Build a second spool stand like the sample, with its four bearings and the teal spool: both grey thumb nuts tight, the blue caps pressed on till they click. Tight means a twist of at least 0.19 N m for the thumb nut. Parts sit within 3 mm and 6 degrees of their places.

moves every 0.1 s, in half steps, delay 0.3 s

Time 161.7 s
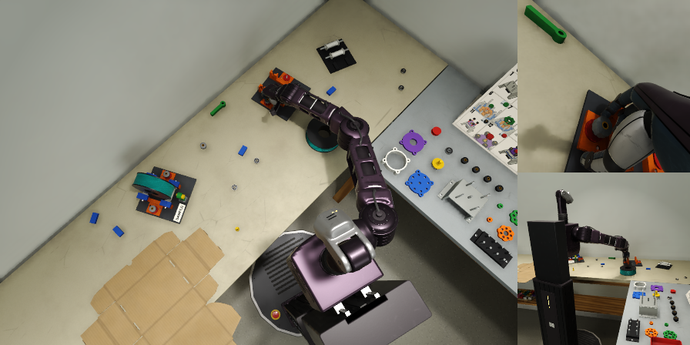C573 R508818423500600500436500577029t513512604i514571606m505537562r492534555l482533550e571757361

R516498479
R509498472i500497500
R498498470
R489498469i501496500
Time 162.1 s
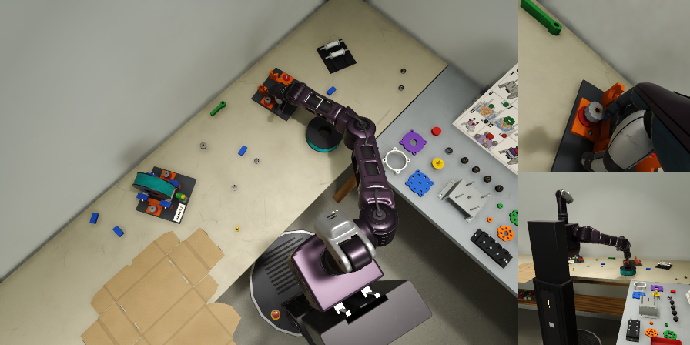C573 R513818423500600500436500577029t513512604i513569606m505537562r492534555l482533550e575757361

R476498475i502496500
R469500482
R467500495i502502500
R470500506i501505500
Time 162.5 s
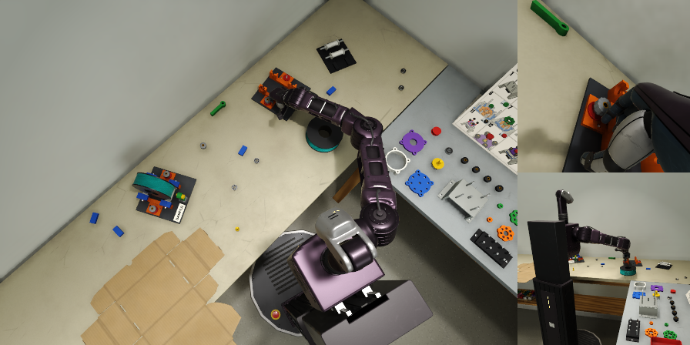C573 R514818418500600500437500577026t513512604i511565605m505537562r492534555l482533550e580757361

R478500519i501506500
R488500526i500509500
R501498527i499508500
R511498527
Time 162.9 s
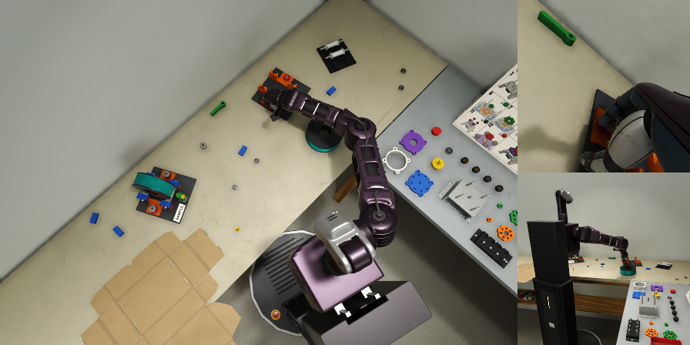C573 R508818417500600500436500577024t513512604i514560605m505537562r492534555l482533550e576757361

R521498519i499504501
R525498509i498500501
R526498498i499497500e526492505
R522498488i499496500
